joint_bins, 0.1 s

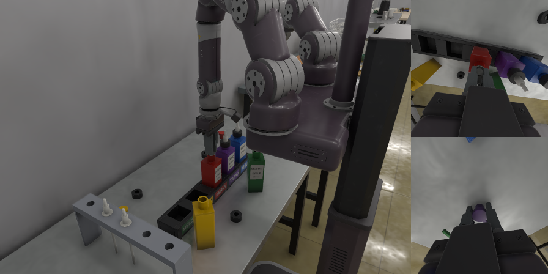R joints 38 51 55 73 3 2 -94, 303 -381 18, 0 0 -100, 79 -62 0, 30. L joints -24 24 38 116 3 1 21, 304 80 184, 0 0 -100, 0 -100 0, 14. Torso joints 846. Base. Camera -178 809 688, 50 -73 -46, -83 -55 -3

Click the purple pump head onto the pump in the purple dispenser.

128 114 143 122 124 133 132 56 128 128 127 129 126 128 130 148 128 128 128 128
